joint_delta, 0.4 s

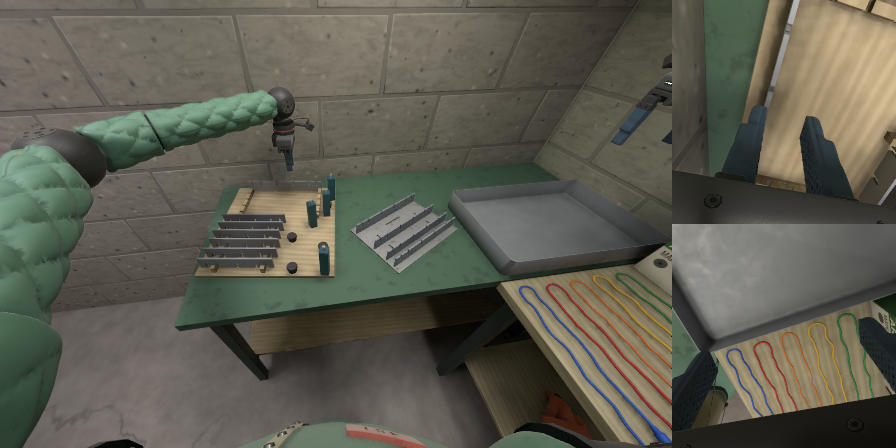R joints -3 108 9 97 108 -93 9, 624 -714 349, 0 0 -100, 0 -100 0, 110. L joints 90 33 -90 83 90 -90 -39, 904 140 141, 0 0 -100, -100 -2 0, 28. Torso joints 605. Base. Head -2 43. Camera 144 -7 568, 72 -2 -69, -3 -100 0

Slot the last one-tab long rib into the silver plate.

R500501501499501500500500 L480513497479489516434500 B500500500
